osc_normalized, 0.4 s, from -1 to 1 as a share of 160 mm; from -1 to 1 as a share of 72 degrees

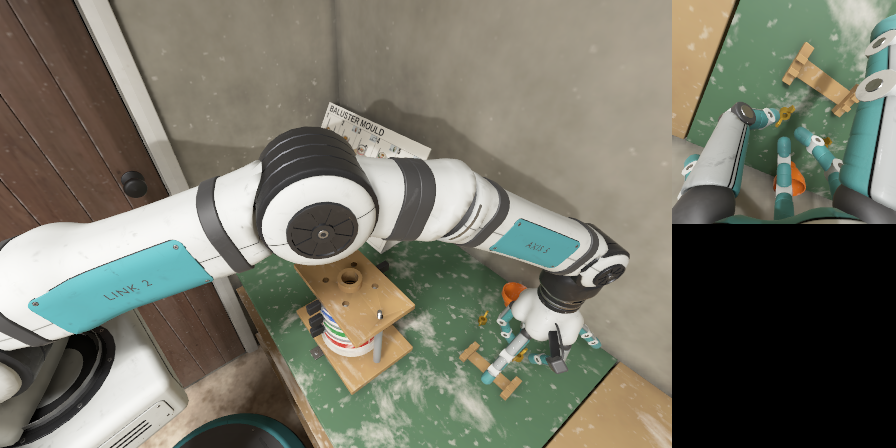R 657 -386 49, 0 0 -100, 49 87 0, 28, tips 0 -22 147, 113 -36 129, 13 18 146, -13 18 146, -112 -37 129. Base. Camera 207 -376 645, 50 56 -66, 71 -70 -6

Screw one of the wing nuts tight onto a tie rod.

[0.003, 0.004, -0.136, 0.000, 0.000, 0.000, 0.65, 0.000, 0.000, 0.000, 0.000, 0.000, 0.000, 0.000, 0.000, 0.000, 0.000, 0.000, 0.000, 0.000, 0.000, 0.000, 0.000, 0.000, 0.000]
